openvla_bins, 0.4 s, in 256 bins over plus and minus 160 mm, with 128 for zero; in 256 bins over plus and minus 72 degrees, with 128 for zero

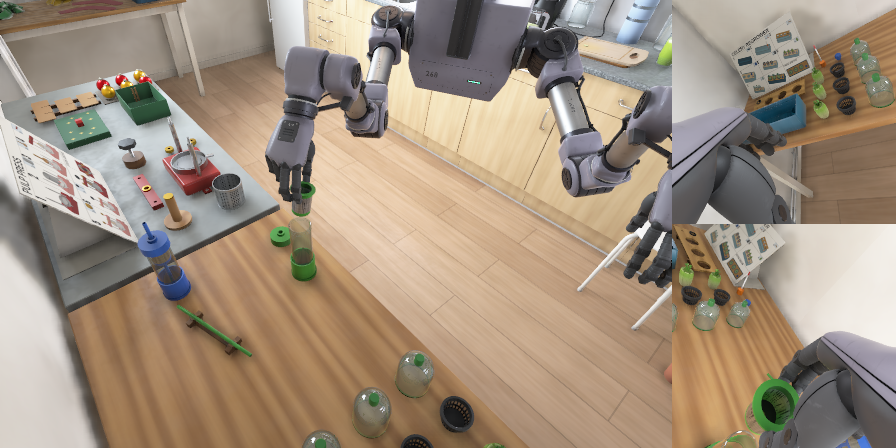R -71 -71 742, 0 71 71, -32 67 -67, 40, tips 15 19 125, 23 76 125, 5 72 125, -11 41 61, -27 38 55. L 502 42 622, 0 71 70, 43 -63 64, 96, tips 15 12 123, 26 -105 124, 5 -106 125, -16 -106 122, -40 -102 103. Base. Camera 762, 0 -71 -70

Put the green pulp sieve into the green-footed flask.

120 139 153 132 132 121 67 128 128 128 128 128 128 128 128 128 128 128 128 128 128 128 128 128 128 128 128 128 255 128 128 128 128 128 128 128 128 128 128 128 128 128 128 128 128 128 128
